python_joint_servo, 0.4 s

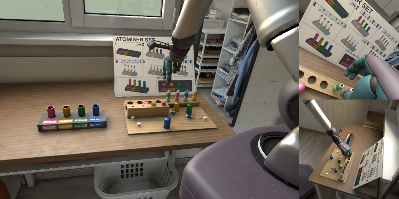R joints 0 43 -16 98 -16 1 34, 629 -137 149, 5 -2 -100, 90 -43 5, 30, tips 14 25 124, 24 69 126, 6 69 125, -10 40 66, -22 39 59. Torso joints 684. Camera -31 339 479, 76 -45 -47, -48 -87 7
arm.servo_j([0.006, 0.754, -0.275, 1.710, -0.287, 0.021, 0.588])
arm.gripper.move(0.030)
arm.move_thumb(0.014, 0.025, 0.124)
arm.move_index(0.024, 0.069, 0.126)
arm.move_middle(0.006, 0.069, 0.125)
arm.move_ring(-0.010, 0.040, 0.066)
arm.move_little(-0.022, 0.039, 0.059)
torso.move(0.684)

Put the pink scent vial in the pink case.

arm.servo_j([0.150, 0.840, -0.245, 1.656, -0.291, -0.027, 0.563])
arm.move_thumb(0.015, 0.025, 0.124)
arm.move_little(-0.021, 0.039, 0.059)
